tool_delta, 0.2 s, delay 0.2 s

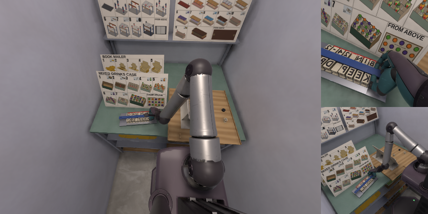R -86 811 432, -41 91 -1, -8 -2 100, 8, tips 17 31 107, 18 62 108, 7 45 63, -10 43 56, -22 42 51. Base. Head 3 57. Camera 842, 0 84 54, 100 0 0

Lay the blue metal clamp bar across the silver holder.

R500500499499496502492t500507497i502489494m500499500r500499501l500500500 B500500500
